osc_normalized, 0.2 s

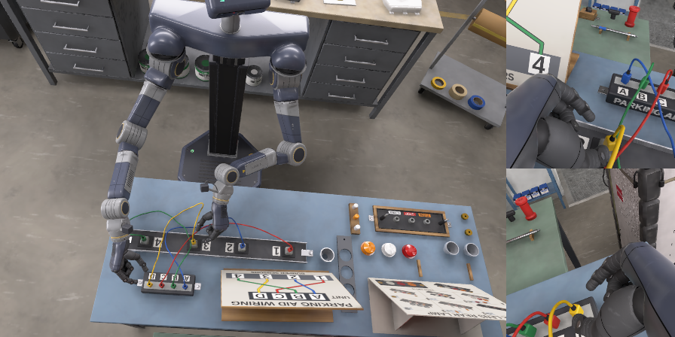R 773 -222 105, 36 67 -65, 85 -53 -7, 19, tips 15 23 125, 15 70 126, 7 44 67, -10 41 60, -22 40 55. L 616 -33 96, 38 -58 -72, -84 -54 -2, 19, tips 15 -23 124, 15 -71 125, 7 -43 74, -10 -40 66, -22 -39 59. Base. Camera 974 30 1348, -45 8 -89, -5 99 11

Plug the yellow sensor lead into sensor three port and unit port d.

[-0.091, -0.060, 0.266, 0.000, 0.000, 0.000, 0.60, 0.000, 0.000, 0.000, 0.000, 0.000, 0.000, 0.000, 0.000, -0.007, -0.004, 0.006, -0.001, -0.006, 0.005, 0.000, -0.068, 0.071, 0.253, 0.000, 0.000, 0.000, 0.61, 0.000, 0.000, 0.000, 0.000, 0.000, 0.000, 0.000, 0.000, 0.000, 0.000, 0.000, 0.000, 0.000, 0.000, 0.000, 0.000, 0.000, 0.000]
